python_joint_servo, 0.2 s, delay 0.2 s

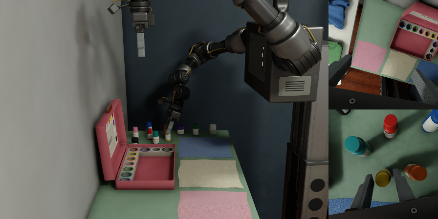R joints 64 57 -97 110 -48 -36 125, 475 -354 57, 34 3 -94, 8 -100 0, 36. L joints 139 7 -142 64 -80 61 129, 587 236 557, 0 0 -100, 0 -100 0, 110. Torso joints 879. Camera 575 1427 723, -5 -95 -30, -100 6 -2
right.servo_j([1.116, 1.002, -1.700, 1.921, -0.842, -0.621, 2.183])
right.gripper.move(0.036)
left.servo_j([2.431, 0.123, -2.476, 1.119, -1.400, 1.067, 2.244])
left.gripper.move(0.110)
torso.move(0.879)

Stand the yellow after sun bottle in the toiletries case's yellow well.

right.servo_j([1.117, 1.002, -1.698, 1.919, -0.844, -0.616, 2.183])
right.gripper.move(0.032)
